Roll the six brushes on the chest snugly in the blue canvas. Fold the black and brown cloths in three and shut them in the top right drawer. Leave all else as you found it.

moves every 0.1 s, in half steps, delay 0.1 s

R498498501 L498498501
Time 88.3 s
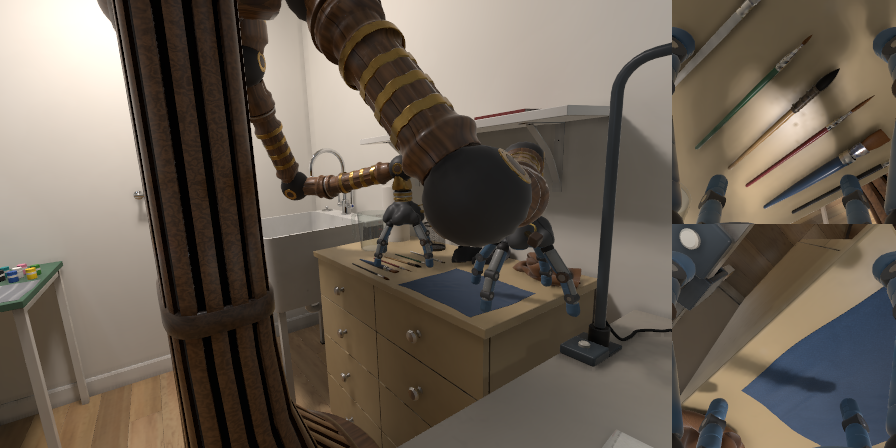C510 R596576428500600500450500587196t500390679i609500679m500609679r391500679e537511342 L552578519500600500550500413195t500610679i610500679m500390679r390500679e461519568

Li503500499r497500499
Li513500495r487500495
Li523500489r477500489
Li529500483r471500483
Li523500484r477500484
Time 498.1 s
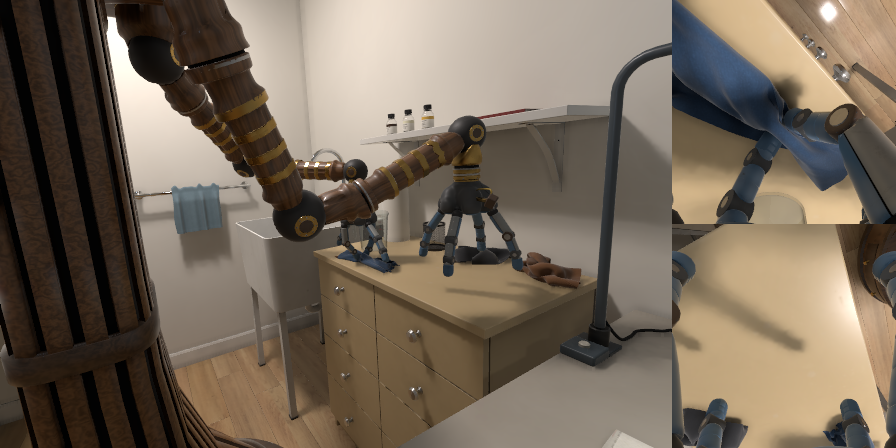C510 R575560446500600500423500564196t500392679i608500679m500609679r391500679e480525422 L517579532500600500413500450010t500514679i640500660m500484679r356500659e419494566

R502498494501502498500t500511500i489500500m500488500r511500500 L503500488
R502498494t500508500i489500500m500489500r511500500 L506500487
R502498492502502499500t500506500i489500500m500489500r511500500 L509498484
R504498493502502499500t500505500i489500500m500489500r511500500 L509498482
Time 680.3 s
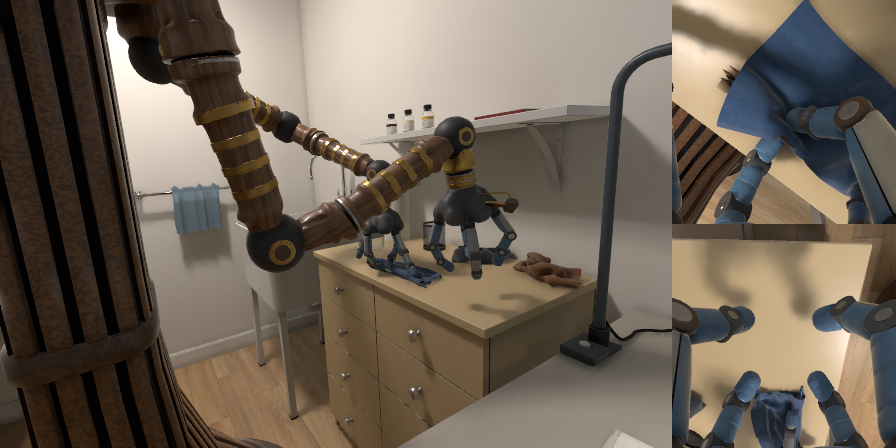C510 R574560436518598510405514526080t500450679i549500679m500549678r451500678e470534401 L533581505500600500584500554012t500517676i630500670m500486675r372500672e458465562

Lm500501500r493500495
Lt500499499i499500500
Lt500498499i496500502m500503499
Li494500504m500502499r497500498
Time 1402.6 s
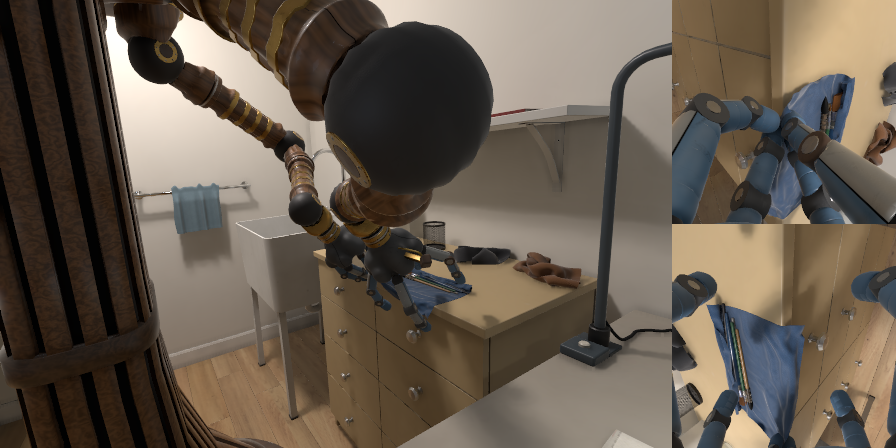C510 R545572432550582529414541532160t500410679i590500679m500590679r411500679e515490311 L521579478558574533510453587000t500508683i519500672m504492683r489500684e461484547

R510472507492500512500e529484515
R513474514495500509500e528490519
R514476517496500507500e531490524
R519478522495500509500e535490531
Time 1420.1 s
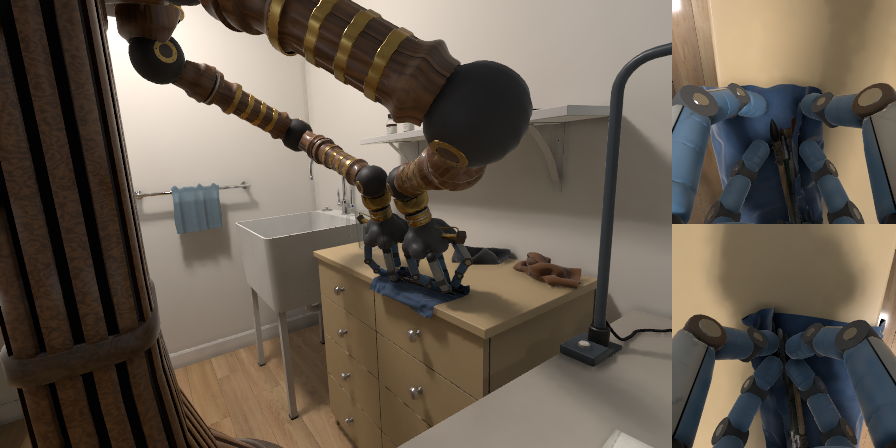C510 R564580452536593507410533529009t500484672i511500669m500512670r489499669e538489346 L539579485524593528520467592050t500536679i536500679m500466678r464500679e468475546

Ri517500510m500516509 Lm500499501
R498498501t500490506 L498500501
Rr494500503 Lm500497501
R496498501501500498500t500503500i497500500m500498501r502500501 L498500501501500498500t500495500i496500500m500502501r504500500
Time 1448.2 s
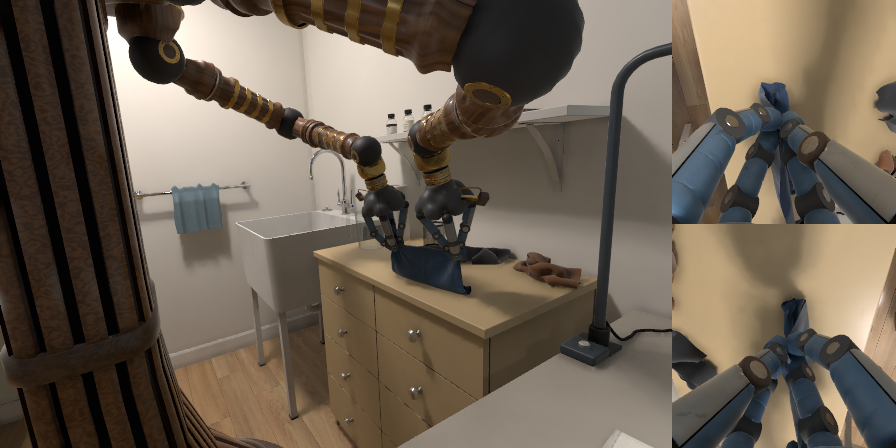C510 R570557450527595516407522528000t500493682i514502681m502510684r488501682e543475336 L541561493527595516523478595000t500507682i514499680m504489682r490498683e461463561

R505498504497500503500 L501498504497500503500
R508498507497500503500 L505498506497500503500
R508500507496500505500 L507498506496500505500
R512500508496500505500 L508498507496500507500
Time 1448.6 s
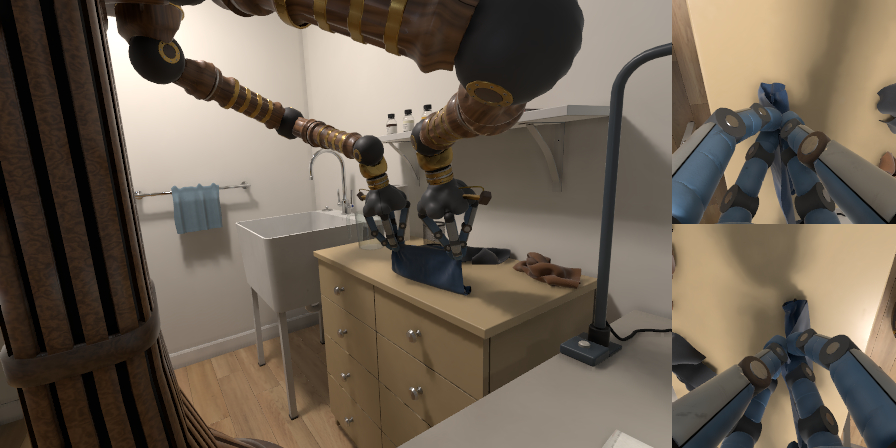C510 R572557451524596513406520527000t500493682i514502681m502510684r488501682e545474339 L542561493524596514523481595000t500507682i514499680m504489682r490498683e461463560

R514500508496500507500 L510500509496500507500
R516502509495500509500 L510500509496500507500
R518502511495500509500 L512502510495500509500e512490493
R519502514495500509500 L514502510495500511500e513492491
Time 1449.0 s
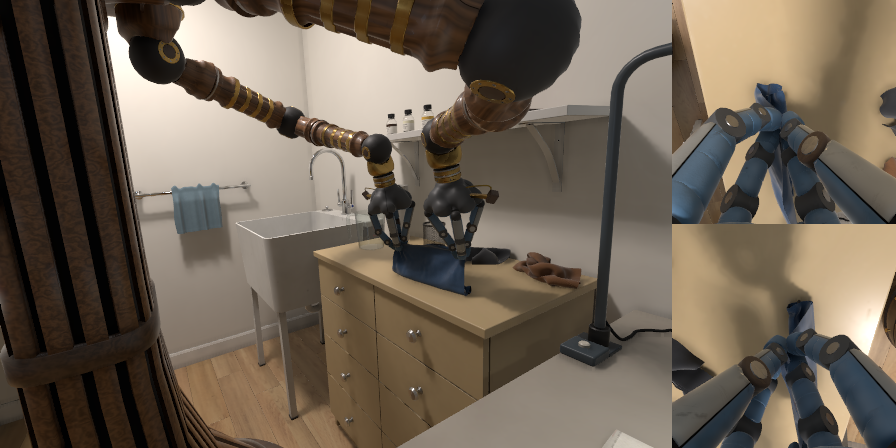C510 R575558453518598510405515527000t500493682i514502681m502510684r488501682e548473344 L544561495519598511524485596000t500507682i514499680m504489682r490498683e463461560

R519504512493500510500 L515502513495500511500r527502484
R519506512493500510500 L514504510495500511500r527502484
R519506512495500511500 L514504510493500510500r527502484
R520508510495500511500 L513504512493500510500r527502484
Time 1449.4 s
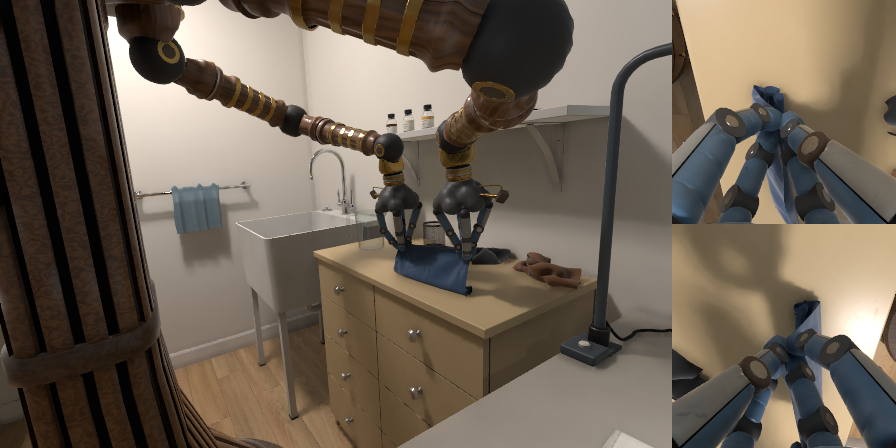C510 R579560456510599506404509526000t500493682i514502681m502510684r488501682e550471352 L548563497511599507525491596000t500507682i514499680m504489682r490498683e465462557

R518508511493500508500 L513506512495500511500r527502484
R518512511493500508500 L514510510495500511500r527502484
R518514511493500510500 L514512510493500508500r527502484
R518516509493500510500 L514514510493500508500r527502484
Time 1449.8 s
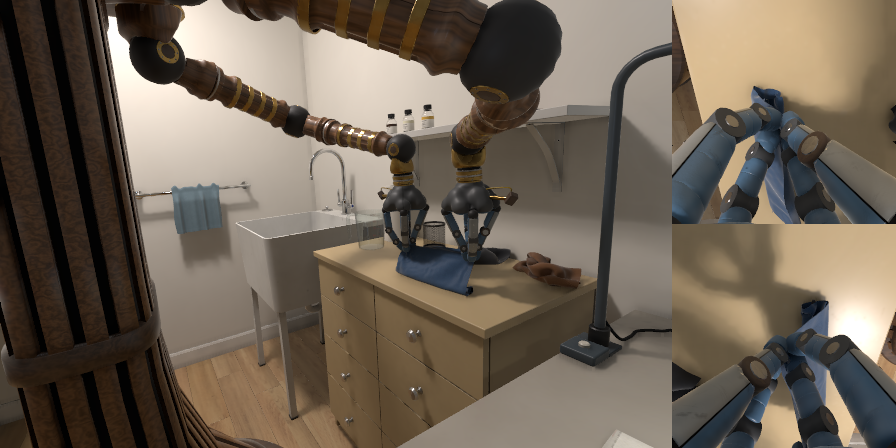C510 R584562458502600501403502526000t500493682i514502681m502510684r488501682e552471360 L551565499502600502526498597000t500507682i514499680m504489681r490498683e467463554

R516516509495500509500 L512516510495500511500r527502484
R514518508495500509500 L510516509495500511500r527502484
R512518508493500510500 L510516509495500511500r527502484
R510518507493502510500 L508516509495500511500r527502484
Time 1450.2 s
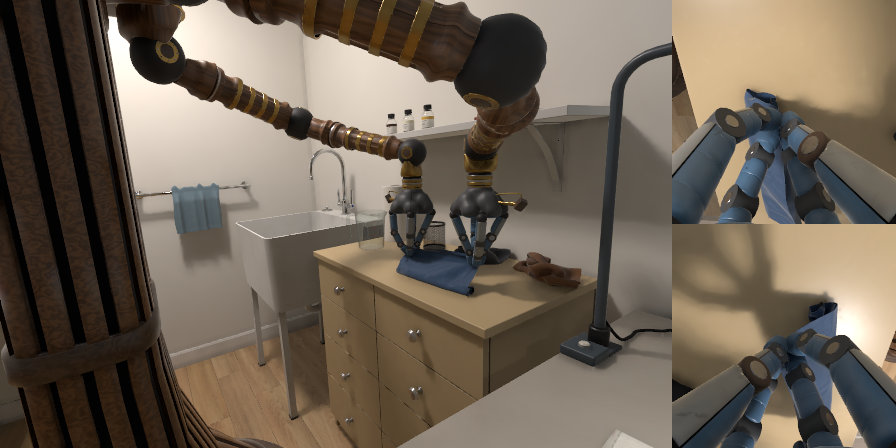C510 R587567460493600496404494526000t500493682i514502681m502510684r488501682e553472369 L555569501493600496526506597000t500507682i514499680m504489681r490498683e471466549

R510520507493502508500 L506518508495500509500r527502484e522508469
R508522507493500508500 L507518506495500509500r527502484
R509520505493500508500 L506516508493500510500r527502484
R507520504495500509500 L505518506493500510500r527502484
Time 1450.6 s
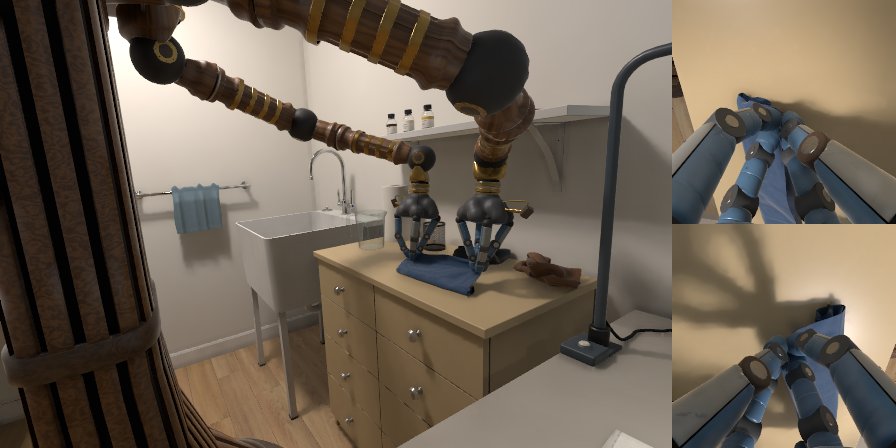C510 R589572461486599492404488527000t500493682i514502681m502510684r488501682e553473379 L557572502486599492525511596000t500507682i514499680m504489681r490498683e475468543

R505520504495500509500 L501518504495500509500r527502484
R501518502494500507500 L499516502496502507500r527502484
R498516499494500507500 L497514503498502508500r527502484
R496514499496500505500 L495514503498500508500r527502484
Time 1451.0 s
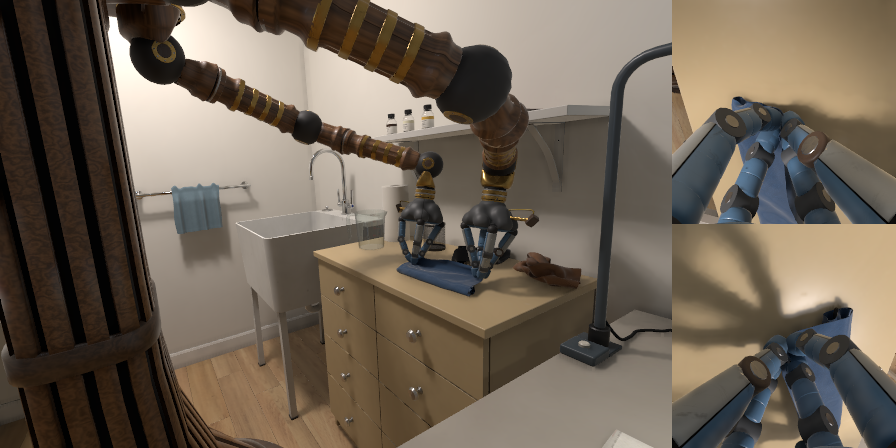C510 R591577462478597487406482528000t500493682i514502681m502510684r488501682e552474387 L557577502478597487524518595000t500507682i514499680m504489681r490498683e478470536

R496512499497500503500 L496512501496500505500r527502484
R496510499497500503500 L496510501r527502484
R496506499497498503500 L496508501499500502500r527502484
R498502499 Lr527502484
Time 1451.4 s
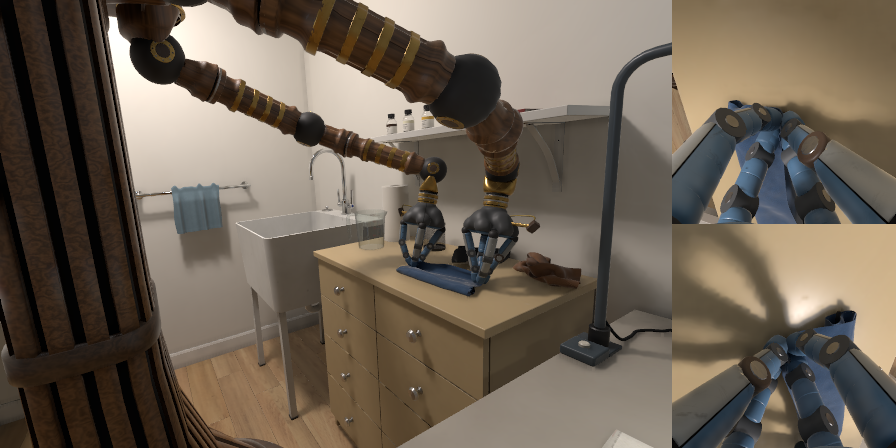C510 R590579462475596485406479528000t500493682i514502681m502510684r488501682e551476392 L557579502475596485524521595000t500507682i514499680m504489681r490498683e479472532

Lr527502484
Lr527502484
Lr527502484
Lr527502484
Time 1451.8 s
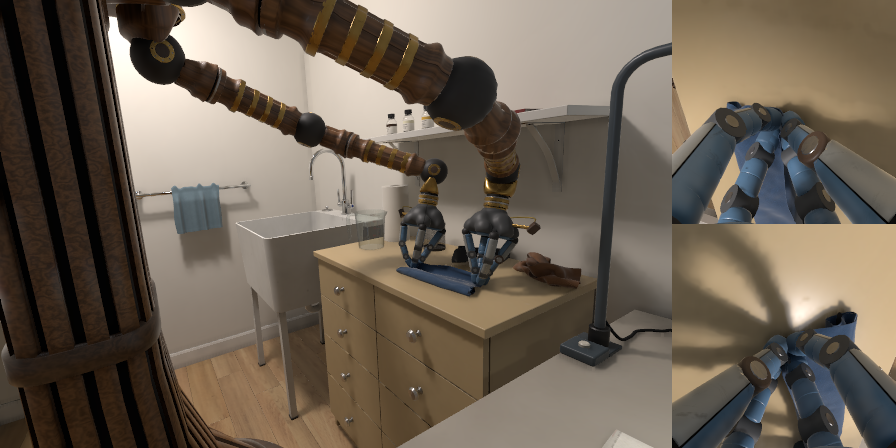C510 R590580462475596485406479527000t500493682i514502681m502510684r488501682e550476392 L557580502475596486524521595000t500507682i514499680m504489681r490498683e479472532

Lr527502484
Lr527502484
Lr527502484
Lr527502484
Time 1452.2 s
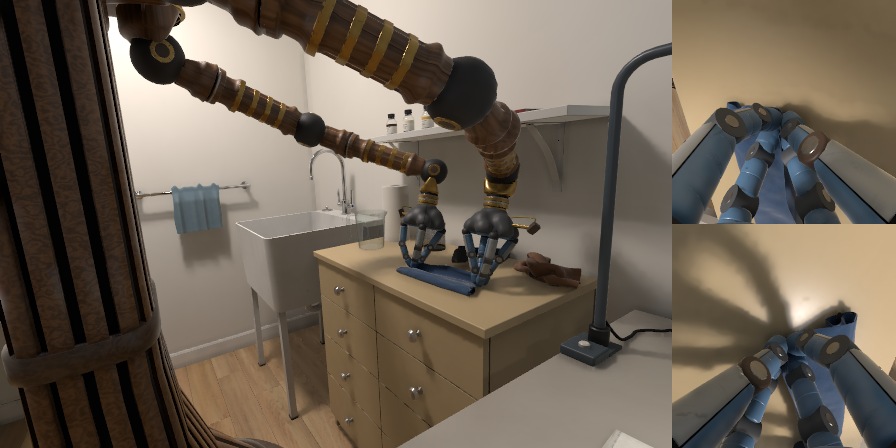C510 R590580462475596485406479527000t500493682i514502681m502510684r488501682e550476392 L557580502475596486524520595000t500507682i514499680m504489681r490498683e479472532

Lr527502484
Lr527502484
Lr527502484
Lr527502484
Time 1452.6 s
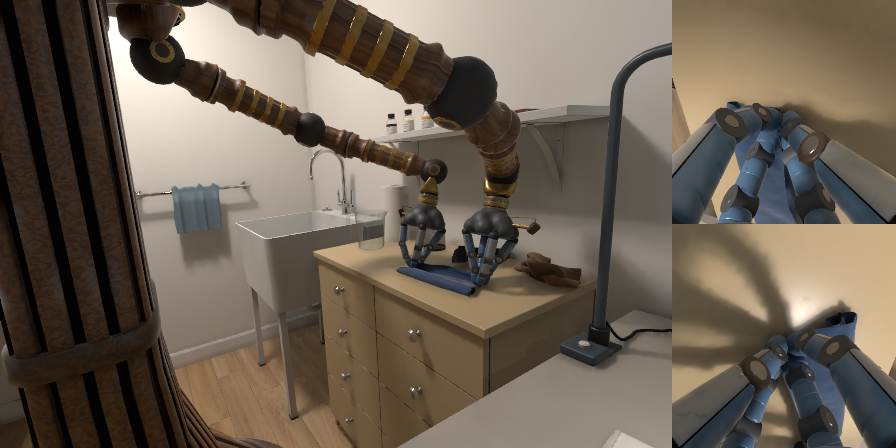C510 R590580462475596485406479527000t500493682i514502681m502510684r488501682e550476392 L557580502475596486524520595000t500507682i514499680m504489681r490498683e479472532

Lr527502484
Lm496524485r526502485
R498498499501500496500t500510495i482498489m498479489r519499488 L498498501503500497500t500487493i484501490m496517488r519502488
R500500500504500493500t500495497i499498494m498499495r499499494 L497500503504500493500t500504498i500501496m496499495r500502495
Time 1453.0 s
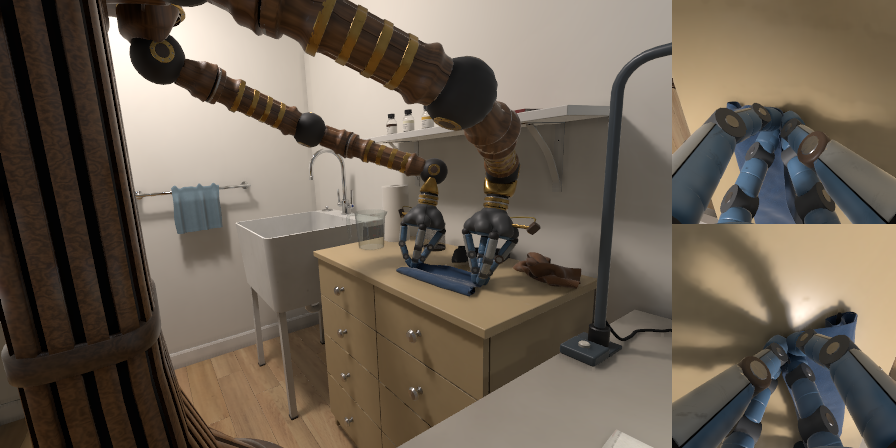C510 R590580462475596485406480527000t500493682i514502681m502510684r488501682e551476391 L557580502476596486524520595000t500507682i514498680m504489681r490498684e479472533

R500500500505500491500t500482497i515498498m498516495r485499497 L497500503505500491500t500518498i513502498m496480500r484502497
R500500500505500489500t500478498i516498499m498521496r479500500e503498484 L498502501505500491500t500523497i515502500m497481499r479502498
R499500502507500490500t500476500i516499500m498525498r482500499 L498502501505500491500t500520498i515501501m499482500r481501497
R499500502507502492500t500489499i507500501m499512500r492500500 L498502501505500491500i507500501m500493499r490500498
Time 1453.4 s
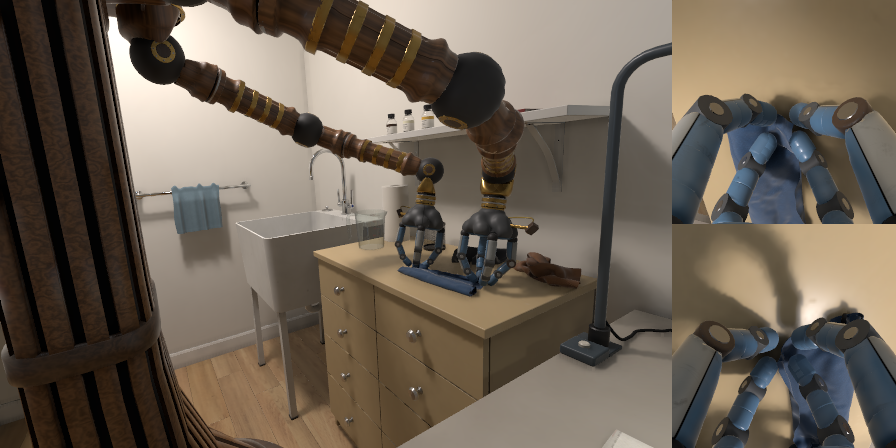C510 R591580462483598490405486527035t500473679i528500679m500527679r471500679e551475385 L558580503482598490525514596036t500527679i528500679m500472679r474500679e477472537

R499500504504500493500t500494499i502500500m500503500 L501500502505500491500t500505499m500498500r494500499e498494506
R503500505504500493500r501500500 L503500503505500491500t500504500r499500500
R505500506504500493500t500497500m501500500 L505498504504500493500t500499500i498500499m500502499r502500499
R503498505504500493500t500505498i493500497m500494497r507500497 L505498504502500492500t500493498i491500496m500508496r509500496
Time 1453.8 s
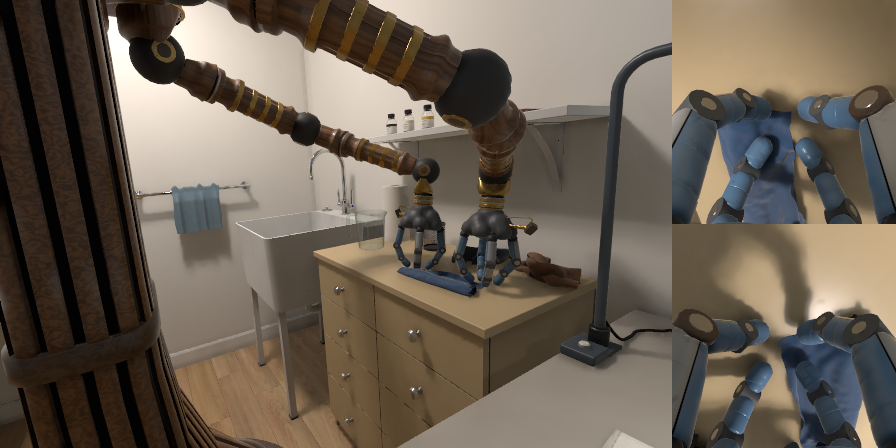C510 R593581463488599493404490526044t500467678i530500679m500530679r470500679e551476382 L559581503488599494526509596042t500532678i530500679m500470678r470500678e475470539

R503498503504500493500t500510497i486500494m500488494r513500494 L505498504502500492500t500488496i485500493m500514494r515500494
R503498503504500493500t500513495i483500492m500484492r516500492 L503498505504500493500t500489495i485500492m500514493r515500493
R503498503504500493500i488500494 L505496506504500493500t500505503i508500504m500494504r493500504
R505498504504500493500t500494503i511500505m500510505r489500505 L505498506504500493500r488500506
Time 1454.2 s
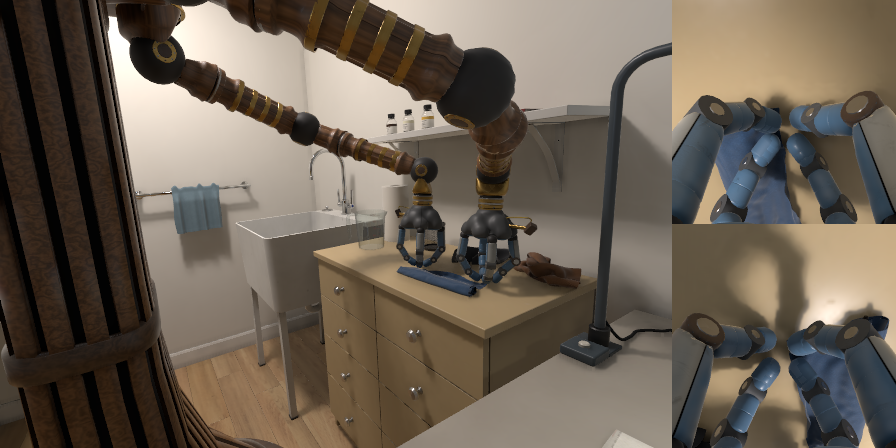C510 R594581464493600496404494526017t500479674i514500672m500516671r485500671e551476380 L561581504493600496526505596020t500521675i517500673m500482673r482500673e475470541

R505496506504500493500t500491505 L505498506504500493500
R505496506504500495500 L505496504502500494500i505500502
R507496504502500494500i506500502 L505496504501500496500
R507496504502500494500 L505496506503500497500
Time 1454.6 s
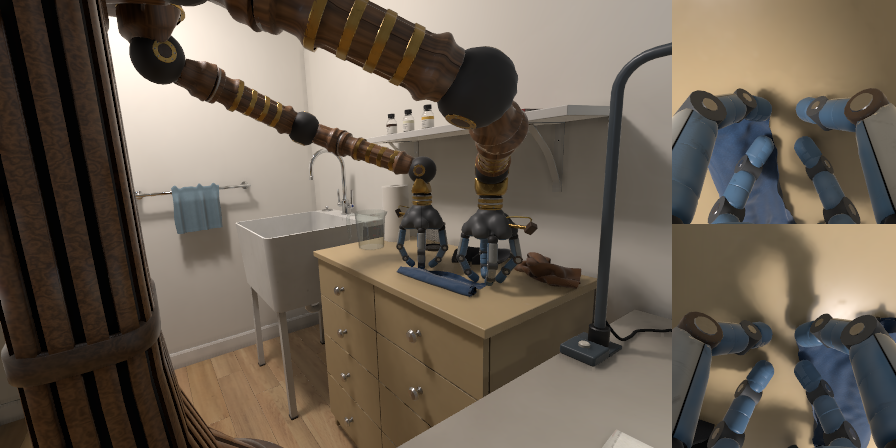C510 R597580465498600498403498526040t500470678i529500678m500530678r470500678e551476378 L563580506497600499526502596039t500530679i530500679m500471679r470500679e474470542

R505496506 L505496506504500495500
R505494506503500497500 L505496504502500494500
R501486502504500493500 L501488502502500494500
R496478499505500491500 L496478501504500493500
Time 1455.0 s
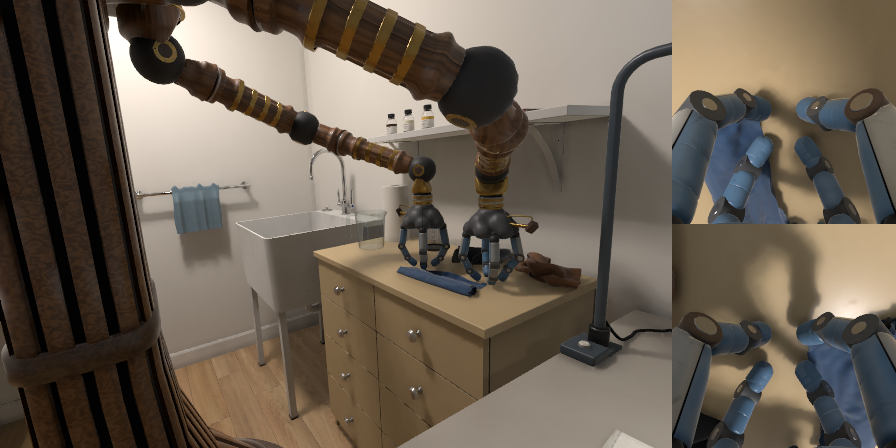C510 R598579466502600501403502526040t500470679i530500679m500530678r470500678e551476377 L565579506502600501526499596039t500530679i530500679m500471679r470500679e474469543

R492472498504500493500 L492472498505500491500e499480516
R492470498504500493500e505488483 L492470498505500491500e497482516
R494470498504500493500 L494470498504500493500e496486513
R492472498504500493500 L492474500504500493500
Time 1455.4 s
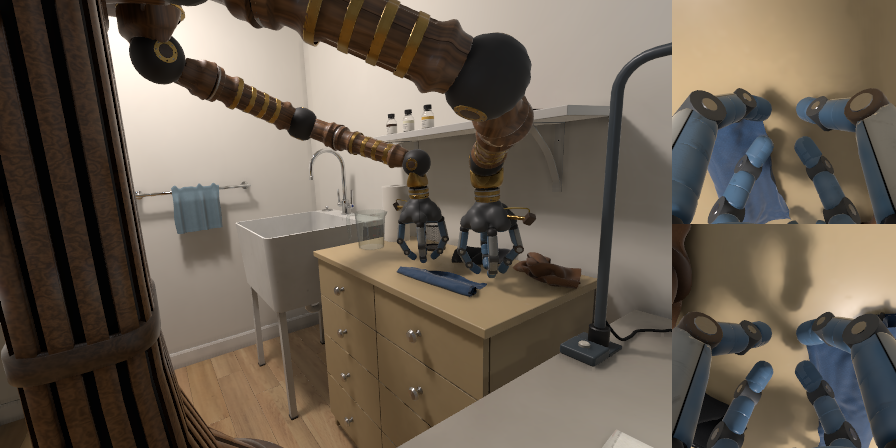C510 R597573466507600504404506526040t500470679i530500679m500530678r470500678e552474371 L564573506508600505526493596039t500530679i530500679m500471679r470500679e472465548

R492480491504500495500 L487480500502500494500
R488488484505500497500 L480488503499500496500
R483492472506500500500 L471492506497500497500
R480490463506500500500 L465492506497502497500
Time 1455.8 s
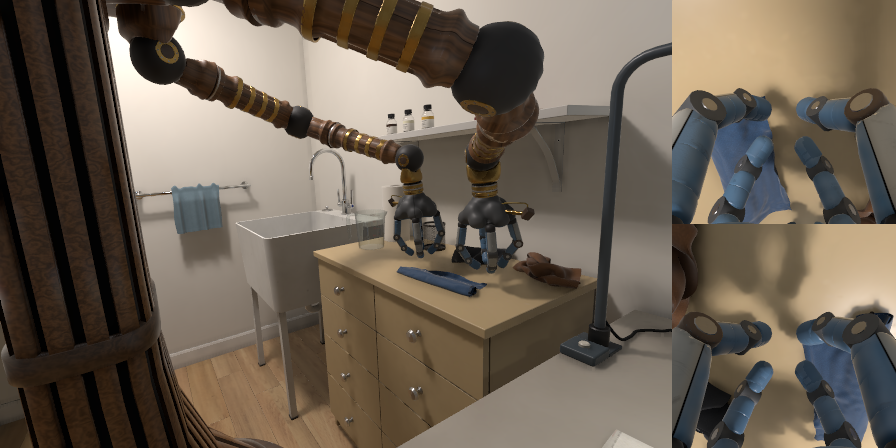C510 R595571462509599508404507526040t500470679i530500679m500530678r470500678e551474362 L560570507511599504526493596039t500530679i530500679m500471679r470500679e468463553

R478490456508498500500 L458490508495500494500
R476490453510498501500 L454488509495500494500
R475490451510498501500e481504438 L453490511495502494500
R475490451508498500500 L454490509495502494500
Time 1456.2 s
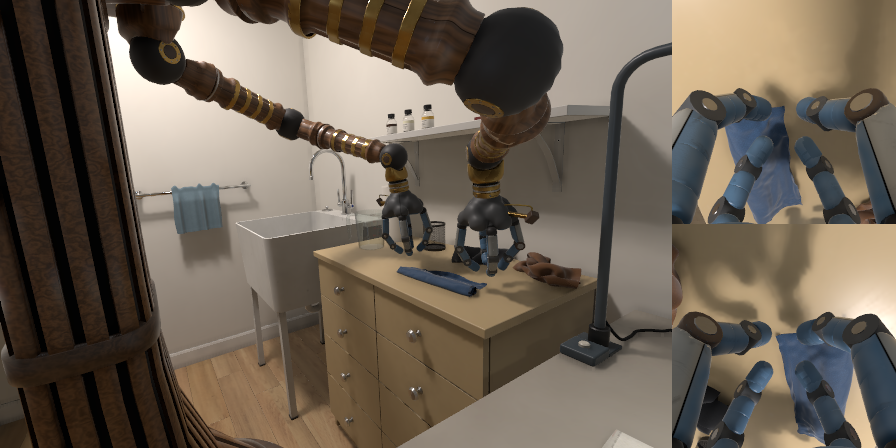C510 R591569452510598515404506526040t500470679i530500679m500530678r470500678e547475347 L551568508515599502526494596039t500530679i530500679m500471679r470500679e459464562

R475488451508498500500 L454490509495500494500e461498532
R474490453508500500500 L455490510495500494500
R476490453508500500500 L457490510495502494500
R477490458508498500500 L458490508495502496500
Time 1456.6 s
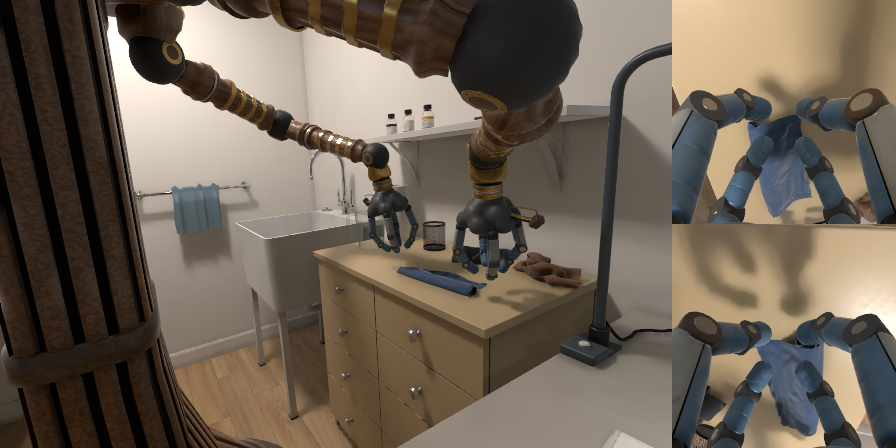C510 R586566442510597521403504525040t500470679i530500679m500530678r470500678e540477332 L542566510520598498527496596039t500530679i530500679m500471679r470500679e448463570

R481492465508498502500 L467492507497500497500
R486494475506500502500 L476494505499500498500
R492496485 L484498504
hold
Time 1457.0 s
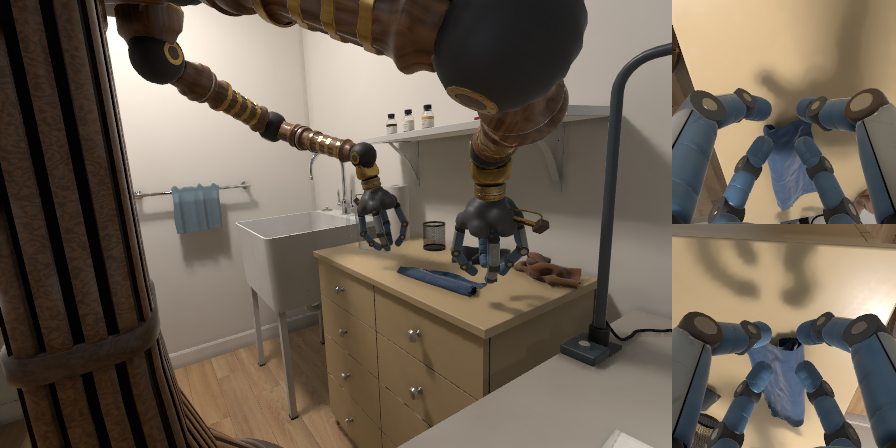C510 R583565436509596525403503525040t500470679i530500679m500530678r470500678e535477324 L537565511522597497527497596039t500530679i530500679m500471679r470500679e443463574

hold
hold
R497496497 L502498492t500501500i501500500m500498500r499500500
R496494493 L507500483499500502500t500507500i507500500m500493500r493500500
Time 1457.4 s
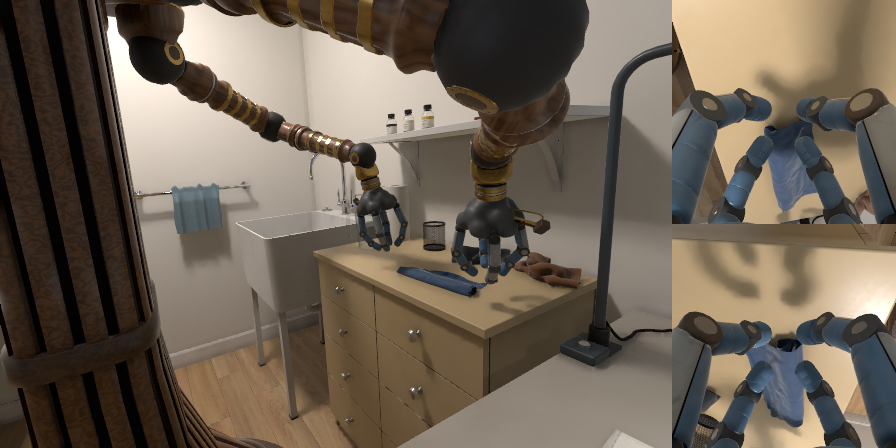C510 R583565436509596525403503525040t500470679i530500679m500530678r470500678e535477324 L537565511522598497527497596040t500530679i530500679m500471679r470500679e443463573

R497494489 L514502475501498504500t500512500i512500500m500487500r488500500
R496494484499500498500 L518504468500498506500t500516500i517500500m500483500r483500500
R497492480 L523504459500498506500t500514500i516500500m500484500r484500500
R495490480 L526504455502498507500t500509500e556502458
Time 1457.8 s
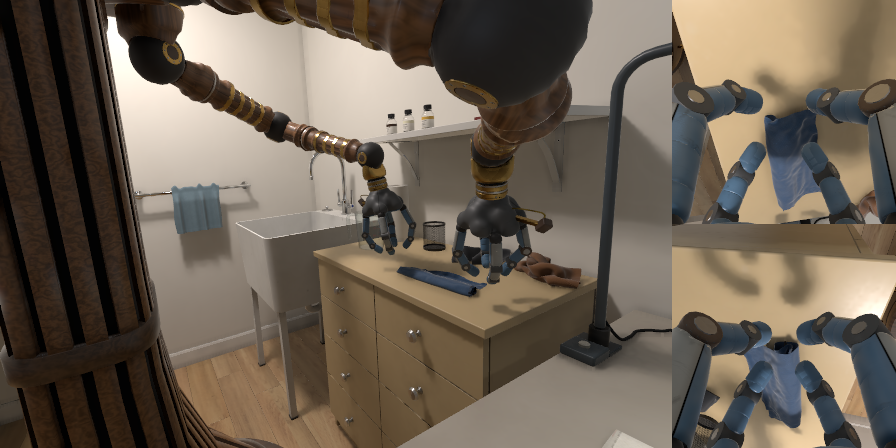C510 R583564432510596525403504525040t500470679i530500679m500530678r470500678e534476321 L542567502517599497526498597076t500548679i548500679m500452679r452500679e451465567

R494490477501500498500 L526504453502496507500i505500500e560500453
R494490477 L528502454500496506500
R496490478 L528504454500498508500
R495490480499500498500 L528504454502498509500
